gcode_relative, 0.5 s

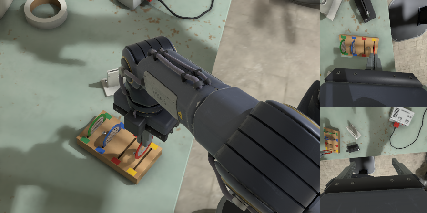R 442 -255 284, 0 0 -100, 0 -100 0, 110. L 446 55 108, 0 0 -100, -94 34 0, 1. Camera 349 499 884, 9 -56 -83, -96 -26 7

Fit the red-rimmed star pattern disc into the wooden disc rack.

T1 G91 G1 X0.0 Y0.1 Z0.0
T2 G91 G1 X-0.1 Y1.1 Z-9.7 A0.0 B0.0 C0.0 S0.1
